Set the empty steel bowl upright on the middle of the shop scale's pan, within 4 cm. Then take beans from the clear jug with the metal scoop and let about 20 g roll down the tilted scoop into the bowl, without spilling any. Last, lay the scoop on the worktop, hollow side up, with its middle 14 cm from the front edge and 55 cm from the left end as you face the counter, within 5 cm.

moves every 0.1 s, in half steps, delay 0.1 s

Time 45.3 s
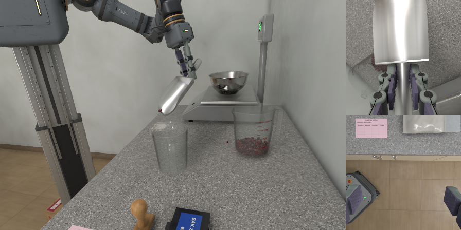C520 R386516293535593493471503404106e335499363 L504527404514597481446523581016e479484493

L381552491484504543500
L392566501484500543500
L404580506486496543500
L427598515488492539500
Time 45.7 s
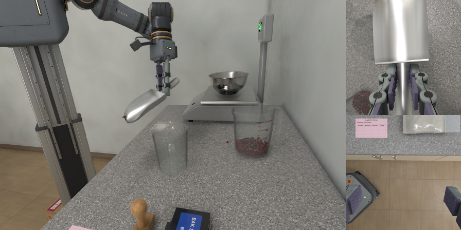C520 R386516293535593493471504404106e335499363 L485538402489595472441517579016e477485499

L451610520489488533500
L475620525491482524500
L491620526491478518500
L501616524493480512500
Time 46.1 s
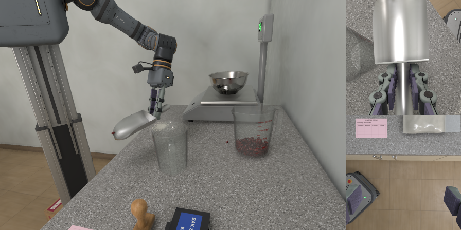C520 R386516293535593493471503404106e335499363 L480560405475590464432510572016e467495502

L505606520494484508500
L505588512498490504500
L500568506
L498544502
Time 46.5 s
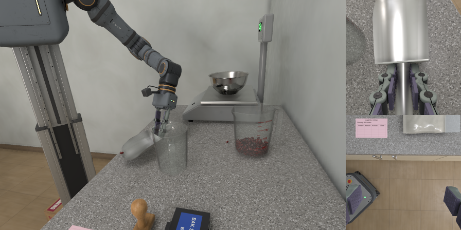C520 R386516293535593493471503404106e335499363 L481577408474588460426509567016e458505500

L496526502
L498510502
hold
hold
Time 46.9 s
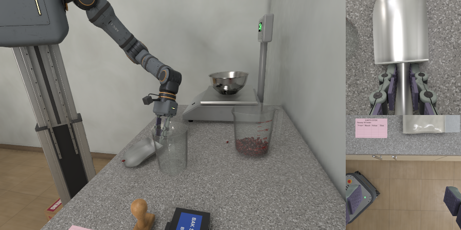C520 R386516293535593493471503404106e335499363 L481581408475588460426509567016e456507498

hold
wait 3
L500498500
L502498500
hold
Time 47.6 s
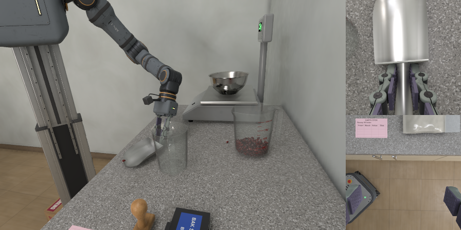C520 R386516293535593493471503404106e335499363 L481581408475588460426509567016e456507498

hold
hold
L498498500500500500526
hold
hold
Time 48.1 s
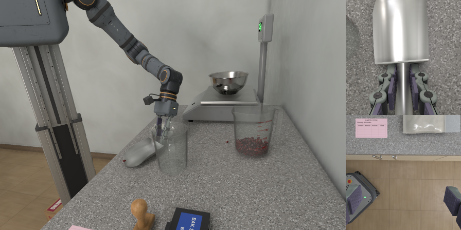C520 R386516293535593493471503404106e335499363 L481581407475588460426509567021e456507498

hold
L498498502
hold
L498496504
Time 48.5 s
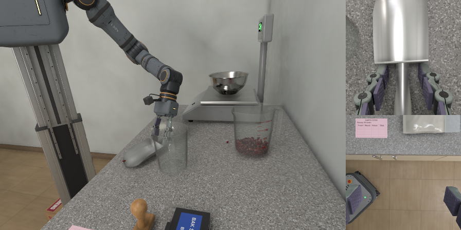C520 R386516293535593493471503404106e335499363 L481581407475588460426509567042e456507498

L502474510
L507448516
L511428522
L511426524
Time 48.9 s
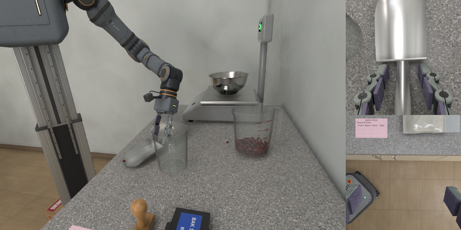C520 R386516292535593493471504404106e335499363 L482576409475588460426509567042e461500502

L507446518
hold
hold
hold
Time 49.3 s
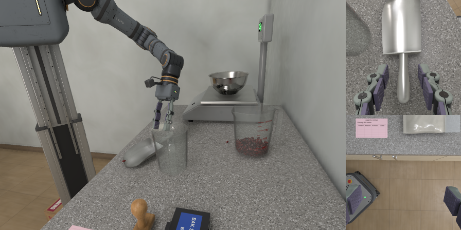C520 R386516293535593493471503404106e335499363 L484567412475588460426509567042e467492506

hold
L506494500500490500500
L514492499502480500496
L524490499504470498500
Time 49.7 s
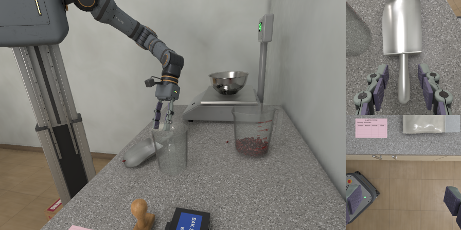C520 R386516293535593493471504404106e335499363 L484567411476588459424509564042e468491506

L530490499504462498494
L536492498506458500500
L540494500506458500500
L542494500506458500500
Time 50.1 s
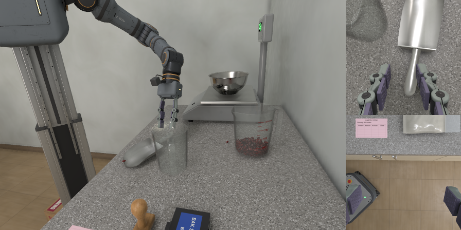C520 R386516293535593493471503404106e335499363 L490566411486590458411507545036e470488506

L544496502506458500495
L546498500506456500500
L548498500506456500500
L548500500506456502500
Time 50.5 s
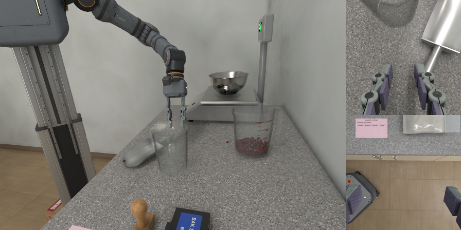C520 R386516293535593493471503404106e335499363 L499566410497591459402506520031e470489505

L550502502504458502495
L552504502504458502500
L554506502504458502500
L554506500506456502500
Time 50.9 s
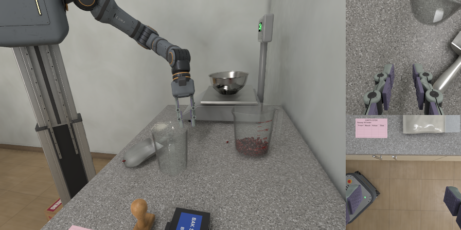C520 R386516293535593493471503404106e335499363 L509567410506593462400503493026e469493501

L556508499506456502496
L556510497504456502500
L558512497504456502500
L558514495504458504500
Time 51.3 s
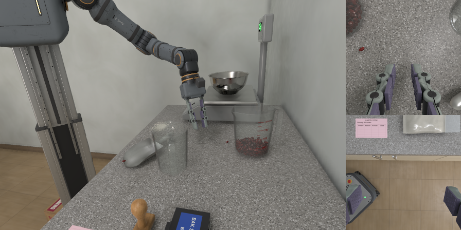C520 R386516293535593493471503404106e335499363 L520569410514594468406502466022e468499494

L560516495504458504500
L562516493504458504500
L560518493502458502500
L554516492502462502500
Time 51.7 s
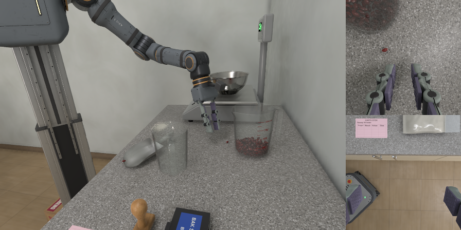C520 R386516293535593493471503404106e335499363 L531572409518595475418500442022e468504481

L542512494502470502500
L524506495502482502500
hold
L500498502500498498500
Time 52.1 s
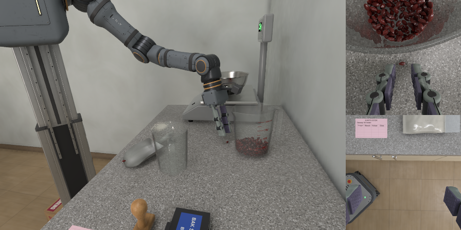C520 R386516292535593493471503404106e335499363 L539575407520596479429499429022e468504473

hold
hold
hold
L496496500
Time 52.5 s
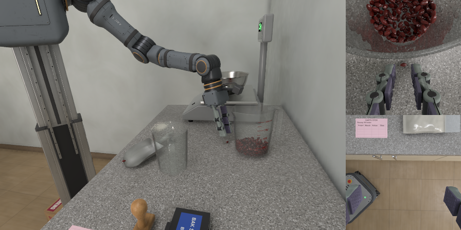C520 R386516293535593493471503404106e335499363 L539575407521596479430500429022e468504474

L496496500498496500500
L496496500496488502500
L496498502494476504500
L496498502492468506500
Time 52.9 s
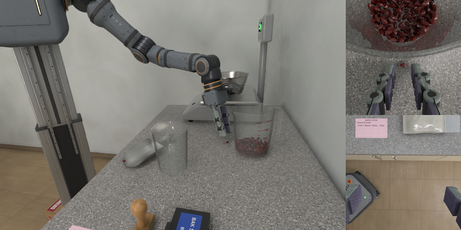C520 R386516293535593493471503404106e335499363 L539575407521596479435498424022e468504474

L496498502490462508500
L496498502490460508500
L496498502490460508500
L496498502490460508500
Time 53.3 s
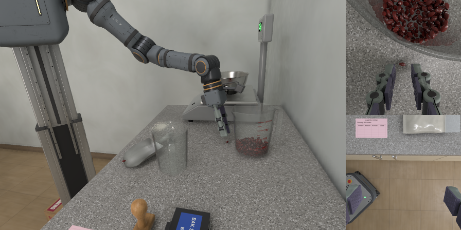C520 R386516293535593493471503404106e335499363 L538575407521595479456490411022e468505475

L496498502488460509497
L496498502488460509500
L496498502488460509500
L496498502490460508500
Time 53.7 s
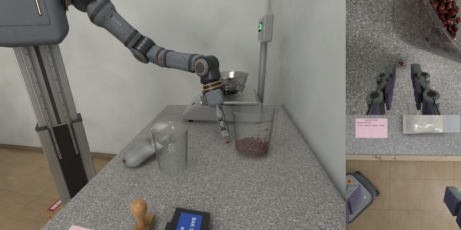C520 R386516293535593493471503404106e335499363 L538575407521595477480481404019e468505476

L496498502490460508500
L496498502490462508500
L496500502490462508500
L496498502490460508500
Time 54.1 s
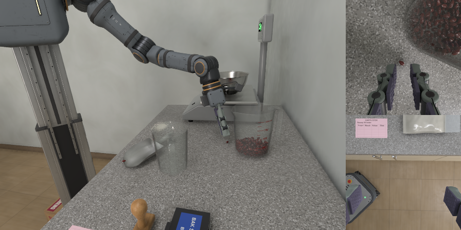C520 R386516293535593493471503404106e335499363 L538576408522595477506475403019e468505476

L496498502488460509500
L496498502488460507500
L496498502490460506500
L496498502490460508500
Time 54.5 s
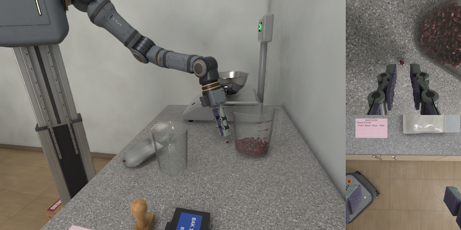C520 R386516293535593493471503404106e335499363 L538576408523594476531470410019e467505477

L494498502490460508497
L496500502488460509497
L496498502490462508497
L496498502490462508500
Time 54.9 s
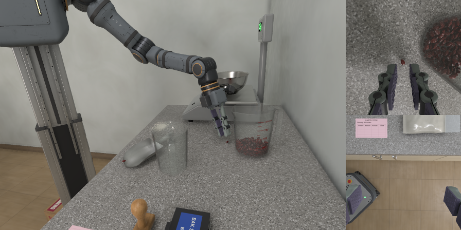C520 R386516293535593493471503404106e335499363 L538576408524594476555467423016e467505478

L500504502494468508500
L502514500503478512500
L506522494511490514500
L506526490515496515500
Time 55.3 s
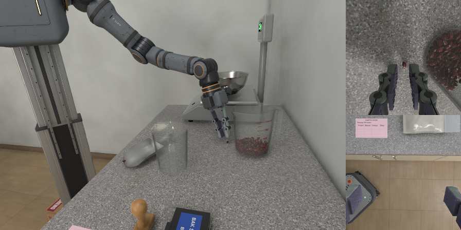C520 R386516293535593493471503404106e335499363 L538579408520596480568471433016e467505472

L506526490515500515500
L504520492515500513500
L500512496510500510500
hold
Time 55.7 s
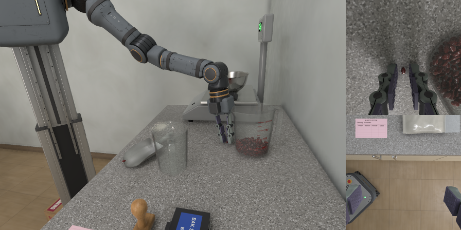C520 R386516293535593493471503404106e335499363 L540582406512599489571484431016e470502458

hold
hold
hold
hold
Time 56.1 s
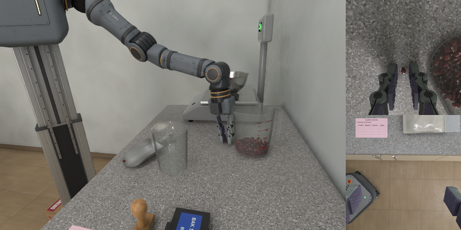C520 R386516293535593493471503404106e335499363 L540582406511599489571485431016e470501457

L496504500
L496500500498500500496
hold
hold
hold
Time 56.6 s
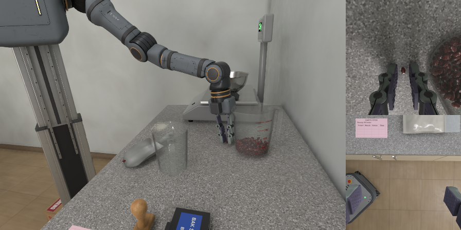C520 R386516293535593493471503404106e335499363 L540582406511599489571485431013e470502457

hold
L498498502500502498497
hold
hold
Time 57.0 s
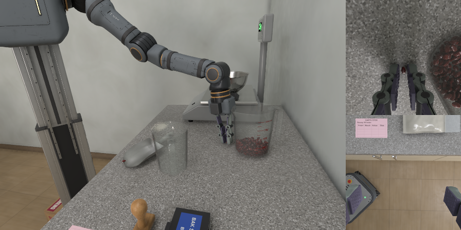C520 R386516293535593493471503404106e335499363 L540583406511599489570485431009e470502457

hold
hold
hold
L496496502500500500503
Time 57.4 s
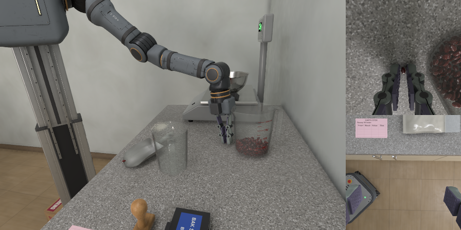C520 R386516293535593493471503404106e335499363 L540583406511599489570484430009e470502458

L496496502500500500503
L496496500500500500503
L498498502500500500496
hold
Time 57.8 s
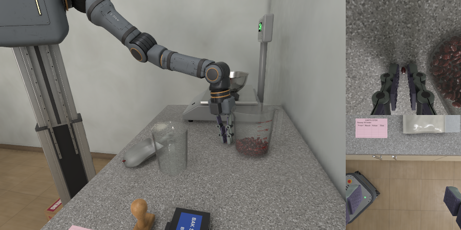C520 R386516293535593493471503404106e335499363 L540583406511599489570485430012e470502458

hold
hold
hold
L496496500
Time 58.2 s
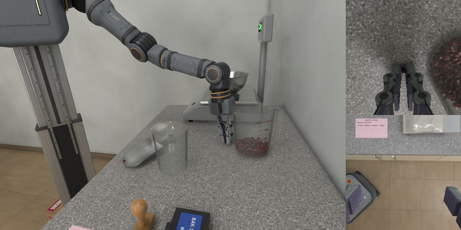C520 R386516293535593493471503404106e335499363 L540583406511599489570485430006e470502457

hold
hold
hold
hold
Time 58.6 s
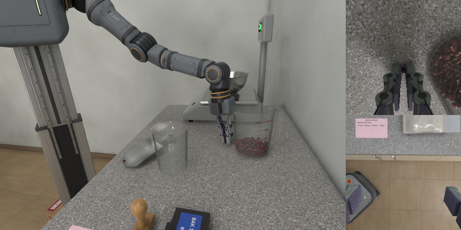C520 R386516293535593493471503404106e335499363 L540583406511599489570485430006e470502457

hold
L496496502
hold
hold
L496496502
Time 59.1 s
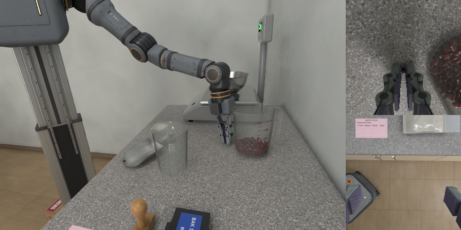C520 R386516293535593493471503404106e335499363 L540583406511599489570485430006e470502458

hold
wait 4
L496486502
L494472504
L494448506498498498500
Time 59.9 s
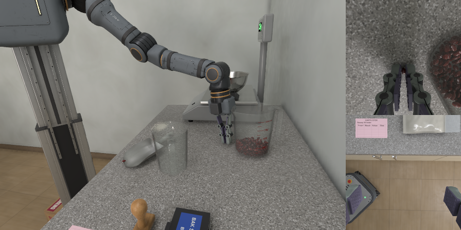C520 R386516293535593493471503404106e335499363 L540582406511599489570485430006e470502459

L492428508496498498500
L492410506496500496500
L494400506496500496500
L494394504494500494500
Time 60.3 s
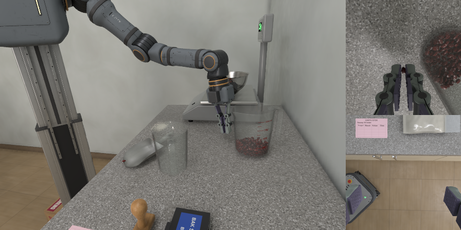C520 R386516293535593493471504404106e335499363 L539569407513598487570482431006e471502470

L496392504494500494500
L496392502494500494500
L500398500494500496500
L515420485496500496500
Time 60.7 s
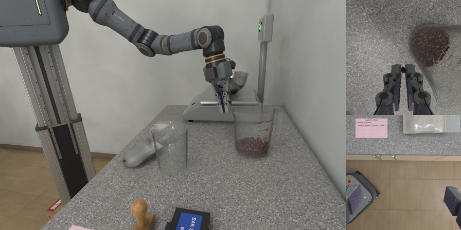C520 R386516293535593493471504404106e335499363 L539550407517597484569476432006e476496479

L537446466
L558470445498500498500
L563490433
L553514440
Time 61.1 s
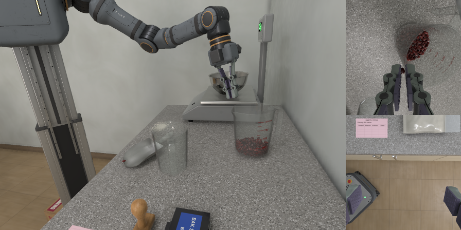C520 R386516293535593493471503404106e335499363 L546541401518597482569474433006e478494464

L538534454
L523554473
L513562485500500498500
L506562492
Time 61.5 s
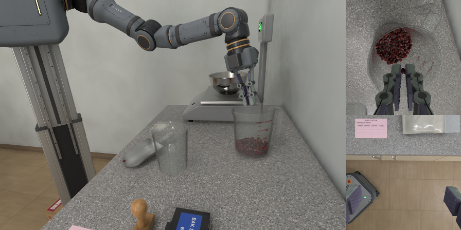C520 R387516292535593493471503404106e335499363 L554548392518597482569475432006e477491450

L504550494
L502532496
hold
hold
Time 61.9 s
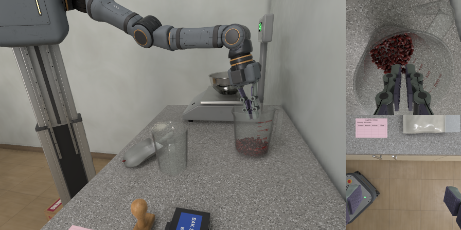C520 R386516293535593493471503404106e335499363 L555557391518597482569475432006e477488445

hold
hold
hold
hold
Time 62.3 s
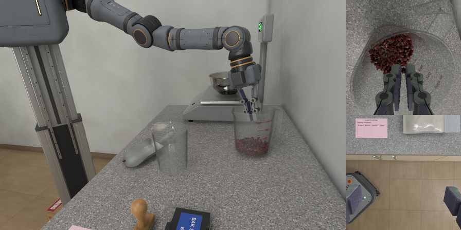C520 R386516293535593493471503404106e335499363 L555557391518597482569474432006e477488446

L494496502
hold
L494496504
hold
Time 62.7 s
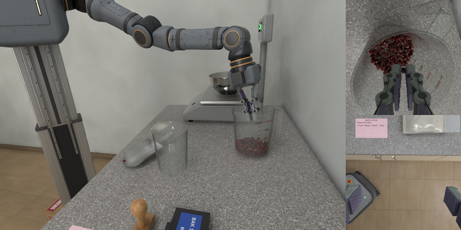C520 R386516292535593493471504404106e335499363 L555557391518597482569474432006e477489446

hold
hold
hold
hold
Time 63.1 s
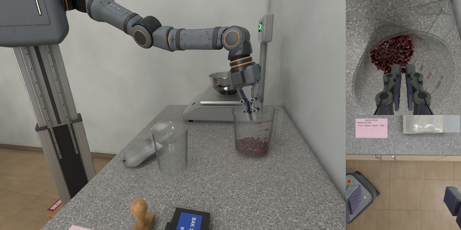C520 R386516293535593493471503404106e335499363 L555557391518597482569474432006e477489446

hold
hold
L496496502500500500512
hold
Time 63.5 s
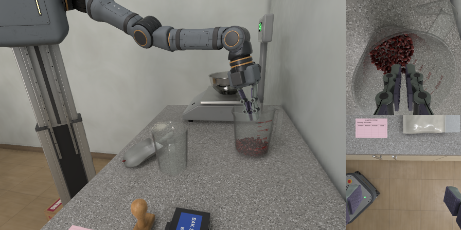C520 R386516293535593493471503404106e335499363 L555557391518597482569474432006e477489446

hold
hold
hold
hold
